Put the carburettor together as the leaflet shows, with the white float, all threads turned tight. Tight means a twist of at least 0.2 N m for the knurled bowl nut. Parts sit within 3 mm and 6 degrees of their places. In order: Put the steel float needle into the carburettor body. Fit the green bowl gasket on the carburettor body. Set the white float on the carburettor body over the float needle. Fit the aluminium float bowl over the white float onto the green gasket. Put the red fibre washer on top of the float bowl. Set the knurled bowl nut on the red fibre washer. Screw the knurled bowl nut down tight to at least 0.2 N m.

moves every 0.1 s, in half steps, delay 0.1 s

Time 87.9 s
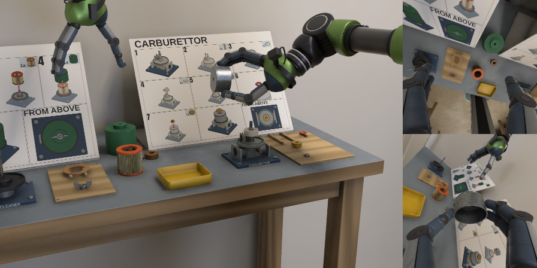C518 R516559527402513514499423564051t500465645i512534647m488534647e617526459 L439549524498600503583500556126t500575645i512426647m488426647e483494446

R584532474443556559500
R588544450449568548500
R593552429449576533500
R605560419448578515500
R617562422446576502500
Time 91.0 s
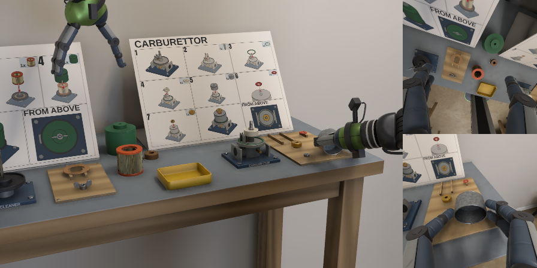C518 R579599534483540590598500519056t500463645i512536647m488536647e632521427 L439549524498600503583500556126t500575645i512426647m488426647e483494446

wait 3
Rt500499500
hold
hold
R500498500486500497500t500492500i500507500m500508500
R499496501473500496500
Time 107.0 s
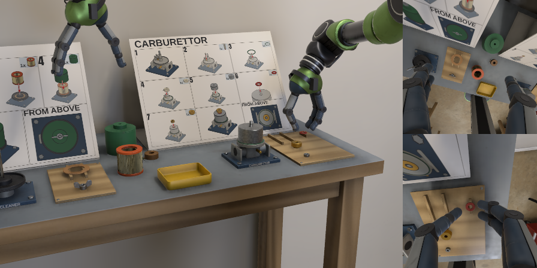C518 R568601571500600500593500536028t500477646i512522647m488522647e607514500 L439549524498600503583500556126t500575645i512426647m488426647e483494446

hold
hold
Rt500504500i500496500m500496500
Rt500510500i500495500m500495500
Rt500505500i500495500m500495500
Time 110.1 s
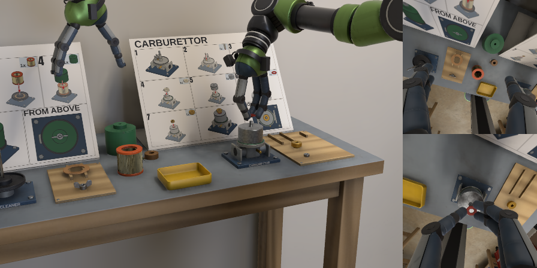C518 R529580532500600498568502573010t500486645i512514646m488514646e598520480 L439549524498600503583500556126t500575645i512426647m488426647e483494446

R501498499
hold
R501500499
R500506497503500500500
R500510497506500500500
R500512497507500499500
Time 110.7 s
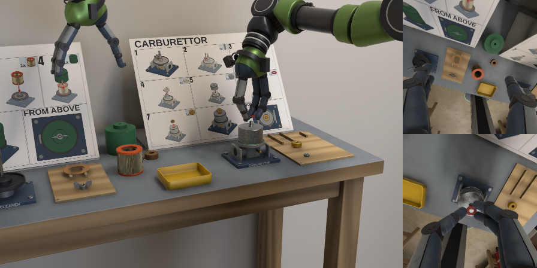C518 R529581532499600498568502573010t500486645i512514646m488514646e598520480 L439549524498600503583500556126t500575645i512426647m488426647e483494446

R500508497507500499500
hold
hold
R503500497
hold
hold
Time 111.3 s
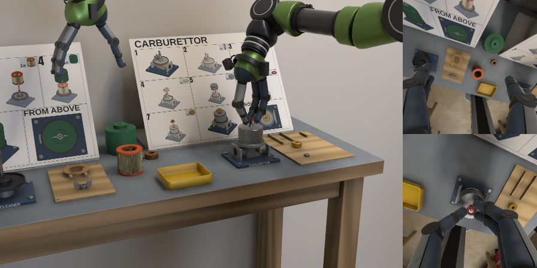C518 R528582532500600502568499573010t500486645i512514646m488514646e598520479 L439549524498600503583500556126t500575645i512426647m488426647e483494446

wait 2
R501502499
R503506497
R501508499
R501508499
R503506500
hold
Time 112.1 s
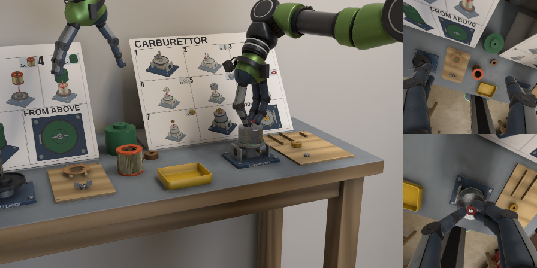C518 R528584531500600502568499573010t500486645i512514646m488514646e598520479 L439549524498600503583500556126t500575645i512426647m488426647e483494446

hold
hold
Ri500498500m500498500
Rt500501500i500499500m500499500
Rt500499500i500501500m500501500
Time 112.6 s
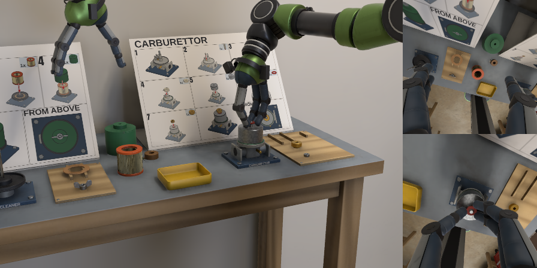C518 R529584532500600502568499573011t500486645i512514647m488514647e598520479 L439549524498600503583500556126t500575645i512426647m488426647e483494446

Rt500498500i500502500m500502500
Rt500497500i500503500m500503500
hold
Ri500501500m500501500
Rt500498500
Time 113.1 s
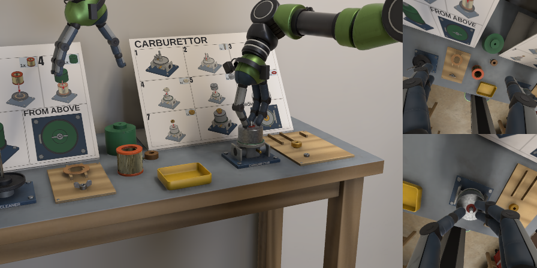C518 R529584532500600502568499573017t500483646i512517647m488517647e598520479 L439549524498600503583500556126t500575645i512426647m488426647e483494446

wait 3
R504478499t500492500i500508500m500508500
R510460502500502500500
R532456513500506500500
R558470527499510501500
R584492540499514501500
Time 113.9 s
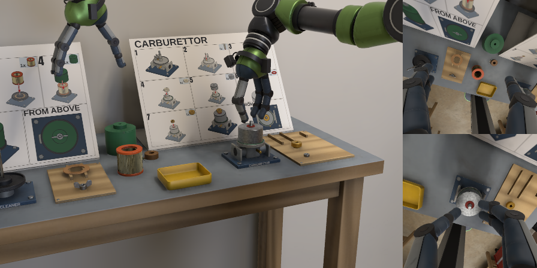C518 R530580532500600502569499572032t500475646i512524647m488524647e599521479 L439549524498600503583500556126t500575645i512426647m488426647e483494446

R599512549497516500500
R606530550499518499500
R603542550499518499500
R592552545500516500500
R576556537500512500500
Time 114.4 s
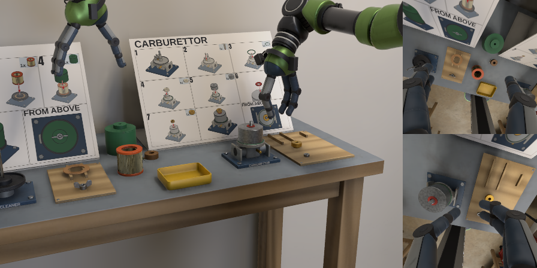C518 R548582542500600500577500564034t500474646i512525647m488525647e606522479 L439549524498600503583500556126t500575645i512426647m488426647e483494446

R555554525500508500500
R534548514
R517532506
hold
hold
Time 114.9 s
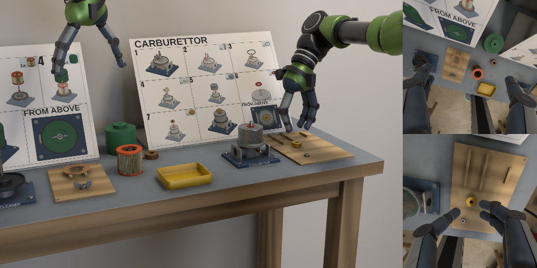C518 R559593548499600500580501560034t500474646i512525647m488525647e609522481 L439549524498600503583500556126t500575645i512426647m488426647e483494446

hold
hold
R501514499
R501532499501500499500
R501544499
R500546497
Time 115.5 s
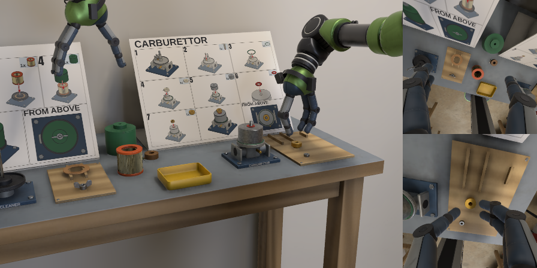C518 R560595548500600500580500560034t500474646i512525647m488525647e608522481 L439549524498600503583500556126t500575645i512426647m488426647e483494446

R500538497
R503528497
R501514499
hold
R501500499
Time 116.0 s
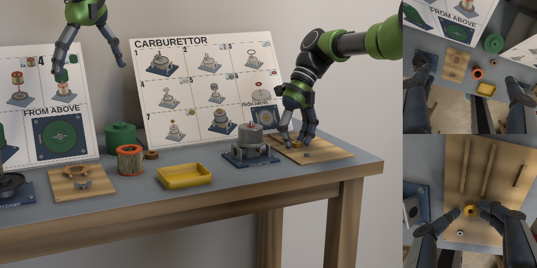C518 R559603548500600500580500560034t500474646i512525647m488525647e608521483 L439549524498600503583500556126t500575645i512426647m488426647e483494446

Rt500505500i500495500m500495500
Rt500509500i500492500m500492500
Rt500504499i500496499m500496499
Rt500503500i500497500m500496500
Rt500502500i500498500m500498500
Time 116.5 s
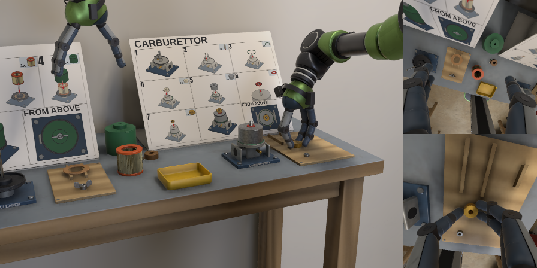C518 R559603548500600501580500560022t500480645i512519647m488519647e608521483 L439549524498600503583500556126t500575645i512426647m488426647e483494446

Rt500505499i500496499m500496499
Rt500507498i500495498m500495498
Rt500504499i500497499m500497499
Rt500504499i500497499m500496499
hold
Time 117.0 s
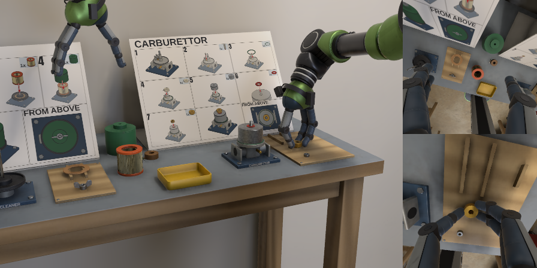C518 R560603548500600501580500560018t500482645i512517646m488518646e608521483 L439549524498600503583500556126t500575645i512426647m488426647e483494446

hold
R500484497t500505498i500496499
R494468494
R479446487500494500500
R461432477500486500500m500495499
R439422467500478500500
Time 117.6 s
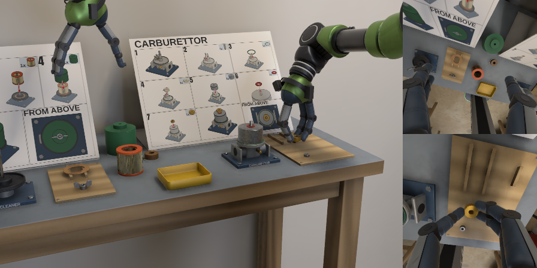C518 R558598547500600501579500561018t500483645i512518646m488518647e608521482 L439549524498600503583500556126t500575645i512426647m488426647e483494446

R424418460500474500500i500495499
R413420454500470500500m500494498
R407424451500470500500t500505499
R410436451500470500500
R416448454499472499500t500506498m500495498
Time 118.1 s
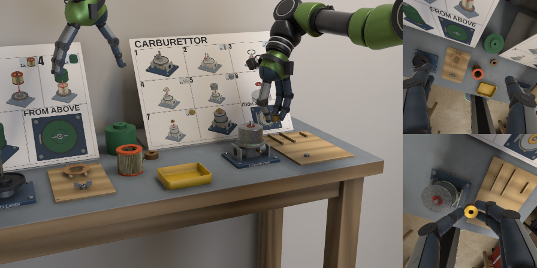C518 R541582539500600501566499575018t500482645i512517647m488517647e603521480 L439549524498600503583500556126t500575645i512426647m488426647e483494446

R430470463500478500500
R448490470499484501500
R470500481499490501500
R487502490
hold
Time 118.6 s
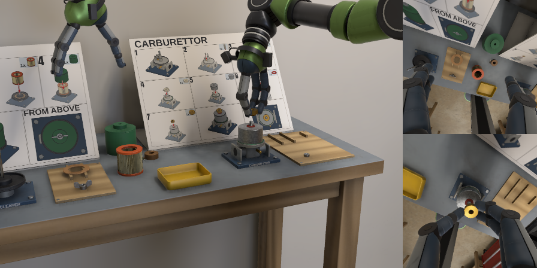C518 R529578532501600501556499583017t500483645i512517647m488517646e597519481 L439549524498600503583500556126t500575645i512426647m488426647e483494446

hold
hold
R500502500
R500508500
R500510500
R501510499
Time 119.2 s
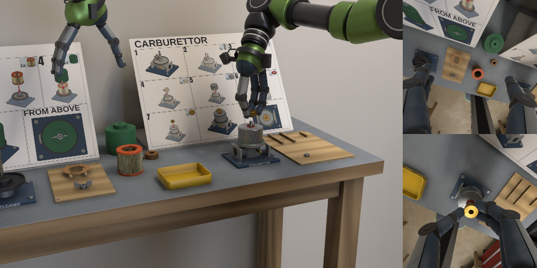C518 R529578532500600500555499583017t500483645i512517647m488517646e596519482 L439549524498600503583500556126t500575645i512426647m488426647e483494446

R501506499
hold
hold
hold
R501500499
R501502499
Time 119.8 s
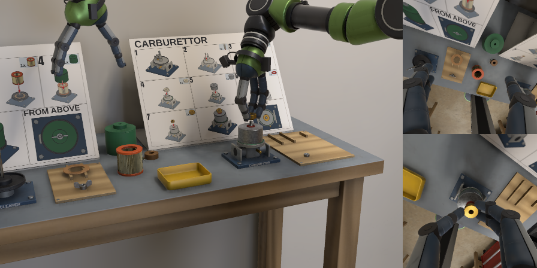C518 R529580532500600501555499583017t500483645i512517647m488517646e596519482 L439549524498600503583500556126t500575645i512426647m488426647e483494446

R503506497
R504508499
R504510499
R503510500
R501510499
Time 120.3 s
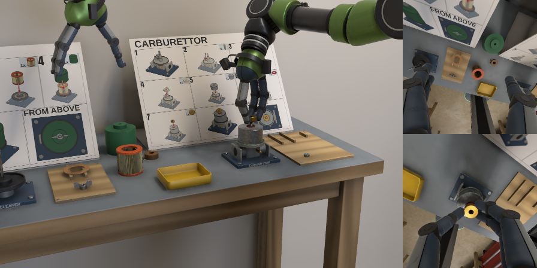C518 R529582532500600500555499583017t500483645i512517647m488517646e596519482 L439549524498600503583500556126t500575645i512426647m488426647e483494446

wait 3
Rt500503499i500498499m500498499
Rt500500501i500499500m500500501
Rt500499500i500502500m500502500
Rt500497500i500503500m500503500
Rt500496499i500504500m500504499
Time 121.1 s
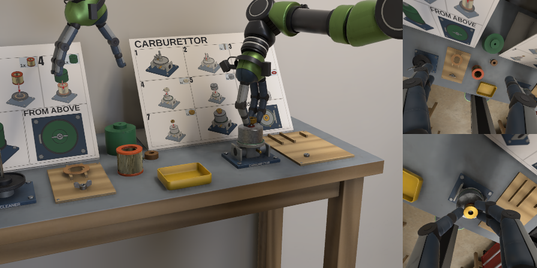C518 R529583532500600501555499583020t500481646i512517646m488519647e596519482 L439549524498600503583500556126t500575645i512426647m488426647e483494446

R501500499i500504500m500503500
Rt500498500i500503500
Ri500502500
R511496503m500501500
R527494510t500499500i500501500
R525494517
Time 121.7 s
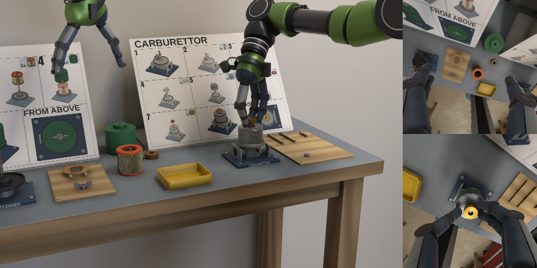C518 R529583532500600501555499583028t500477645i512522646m488522646e596519482 L439549524498600503583500556126t500575645i512426647m488426647e483494446

R505496523
R487498530
R477498537t500506499
R464500521t500509499
R446500485t500510498
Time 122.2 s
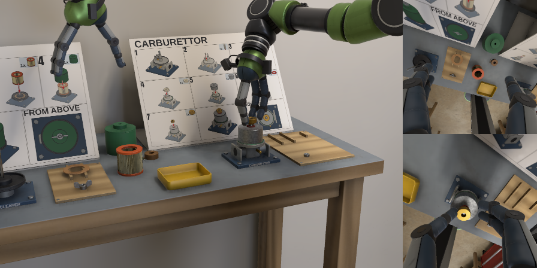C518 R528582537500600500555500583035t500471646i512523647m488522646e593516487 L439549523498600504583500557126t500575645i512426647m488426647e483494446

R454500456t500507499
R485498445t500501500
R523498449t500498500
R546498455t500497501
R556502454m500491498
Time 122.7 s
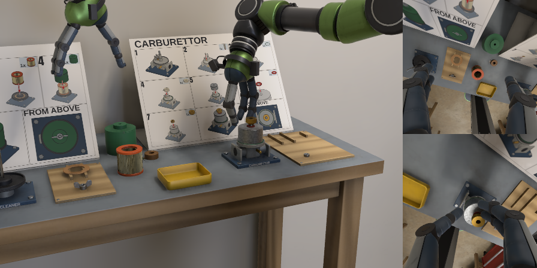C518 R523582532500600501555499583031t500478645i512523647m488531648e593517483 L439549524498600503583500556126t500575645i512426647m488426647e483494446

R556500457m500486498
R557502478i500494499m500487498
R553500526i500487498m500495500
R532500555i500488498m500501500
R504500555i500496499
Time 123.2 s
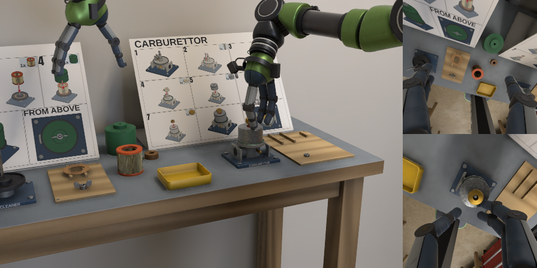C518 R534583527500600501555499583029t500476646i512525647m488520646e601522476 L440549524498600503583500556126t500575645i512426647m488426647e483494446

R478502538i500501500
R464500527
R460496531t500502499
R464498538t500507498
R460498522t500510498
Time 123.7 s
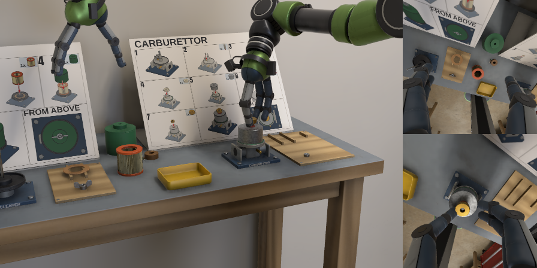C518 R531583535500600500555500584036t500469647i512522646m488522646e596518484 L439549523498600504583500556126t500575645i512426647m488426647e483494446

R446498485t500511497
R455498454t500507498
R486498443t500500501
R523498449
R544498457t500497501
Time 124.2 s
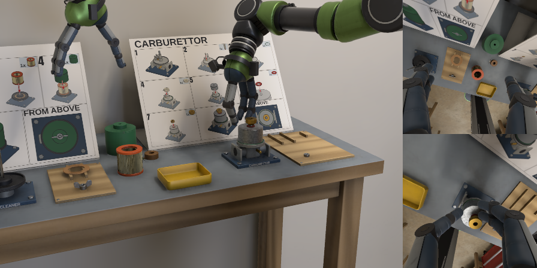C518 R522583533500600501555499583027t500479644i512522646m488524647e592517485 L439550524498600503583500556126t500575645i512426647m488426647e483494446

R554502455
R554502455m500487498
R557502478m500487498
R555502525i500488498m500495499
R533498557i500488498m500501500
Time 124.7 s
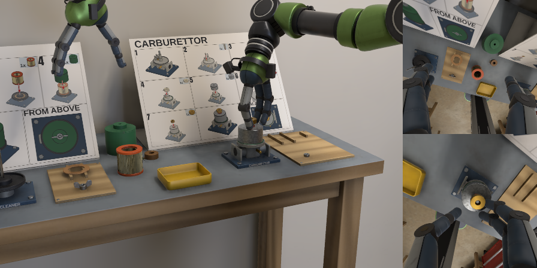C518 R532583526500600501555499583033t500476646i512531648m488522646e600521476 L439549524498600503583500556126t500575645i512426647m488426647e483494446

R504500555i500496499
R478500538i500500501
R464500527i500502500
R460496531
R464498538t500507499i500501500
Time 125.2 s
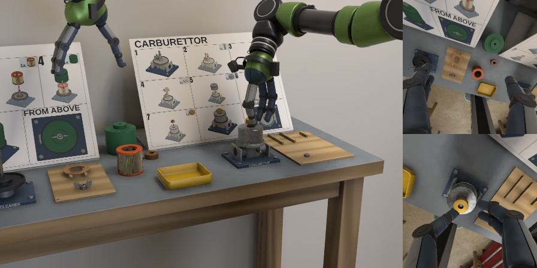C518 R533583534501600500555500584035t500470646i512522647m488522646e597519482 L439549524498600503583500556126t500575645i512426647m488426647e483494446

R460500522t500510498
R446500485t500511498
R455498454t500508498
R486498443t500501500
R523496449t500498501
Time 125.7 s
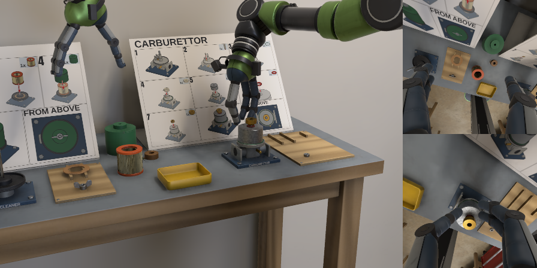C518 R523583535501600500555499583027t500479645i512523647m488522646e591516486 L439550524498600503583500556126t500575645i512426647m488426647e483494446

R544498457t500497501
R554502455m500491499
R556502457m500487498
R553502471i500494499m500488498
R545500500i500488498m500496499
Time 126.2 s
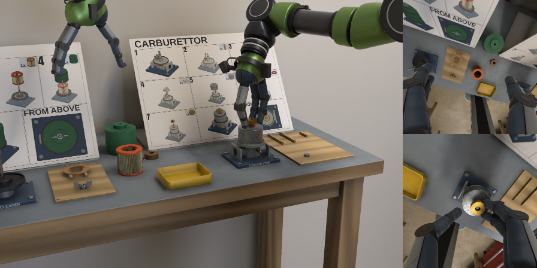C518 R529583528500600501555499583035t500477646i512533648m488525647e598521478 L439549524498600503583500556126t500575645i512426647m488426647e483494446

R529498521i500488498m500501500
R517498526i500496499
Ri500500499
Ri500502500
hold
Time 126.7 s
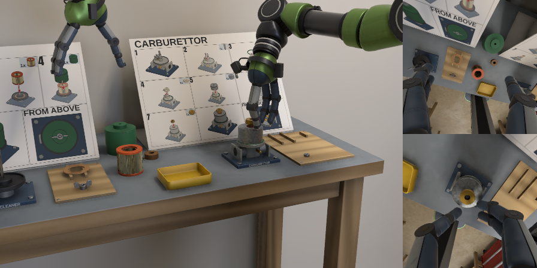C518 R535583529500600501555499583027t500477646i512521646m488522646e601521477 L439549524498600503583500556126t500575645i512426647m488426647e483494446

hold
hold
hold
R507500516
R510500530
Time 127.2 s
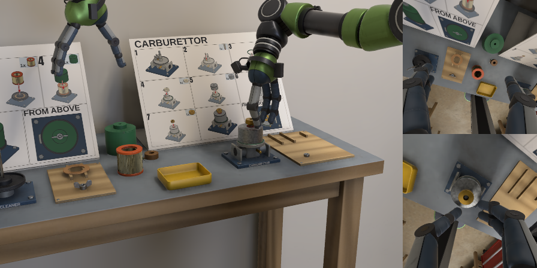C518 R535583529500600501555499583028t500477646i512522646m488522646e601521477 L439549524498600503583500556126t500575645i512426647m488426647e483494446

R498500533
R481498524
R469498520
R460496522
R457496534
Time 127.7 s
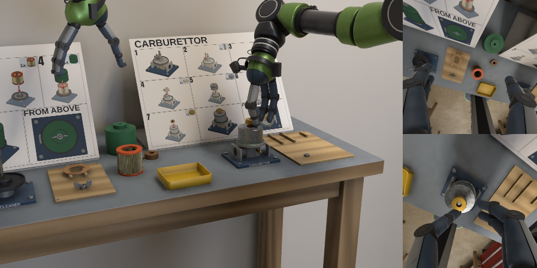C518 R535583533501600499555500584031t500474646i512522646m488522646e598519482 L440549524498600503583500556126t500575645i512426647m488426647e483494446

R460498536501502501500t500507498
R455500514t500510498
R452500480t500511497
R466498454t500504499
R495496446t500499500
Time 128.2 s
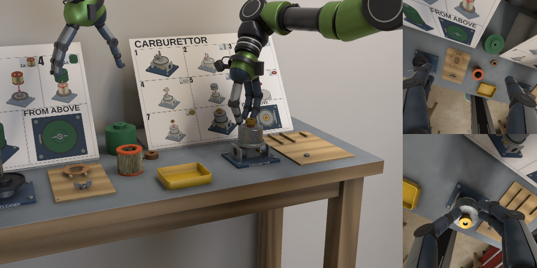C518 R525584537501600500555500583027t500477645i512522646m488522646e591516487 L439550524498600503583500556126t500575645i512426647m488426647e483494446

R523496452
R540498458t500498501
R550502457m500491498
R551502464m500487498
R554502486m500488497
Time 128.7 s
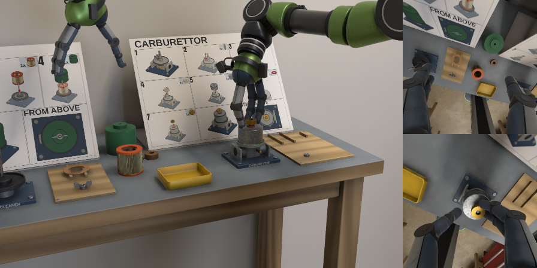C518 R527583529500600501555499583035t500476645i512528647m488530648e596520480 L439549524498600503583500556126t500575645i512426647m488426647e483494446

R548500517i500489498m500496499
R529498541i500489498m500501500
R508500548i500496500m500503501
R485500539i500500501
R471500531
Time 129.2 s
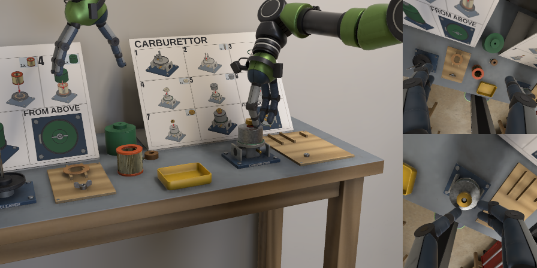C518 R535583531500600500555500583027t500476645i512521646m488521646e600520480 L439549523498600504583500557126t500575645i512426647m488426647e483494446

R464498529
R462496532t500506499i500501500
R459498521t500510498
R458498500t500511498
R463500471t500509498
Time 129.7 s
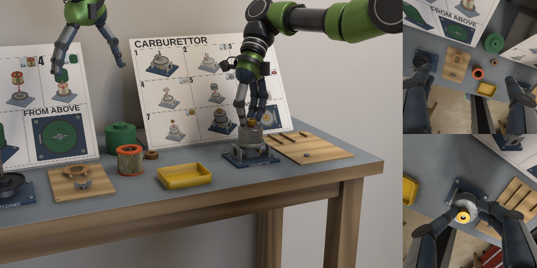C518 R528583537500600500555500583033t500472646i512522647m488522646e593516486 L439549523498600503583500557126t500575645i512426647m488426647e483494446

R475498455t500501500
R503498449t500498500
R526496455t500497501
R544500457m500495499
R551500461m500489498
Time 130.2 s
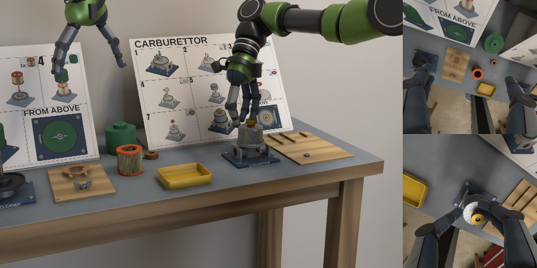C518 R524583531500600501555499583033t500477645i512523647m488532648e594518482 L439549524498600503583500556126t500575645i512426647m488426647e483494446

R553500476m500487497
R552502493i500492498m500490498
R539500523i500489498m500498500
R524500547i500493498m500502501
R500500548i500498500
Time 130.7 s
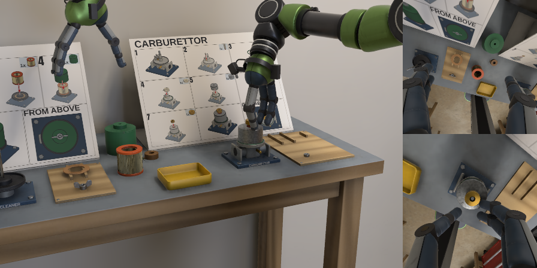C518 R534583528500600500555500583028t500476646i512524647m488520646e601521477 L439549524498600503583500556126t500575645i512426647m488426647e483494446

R481500538i500501500
R469500528
R462496529
R460498528t500508498
R460498519t500511497
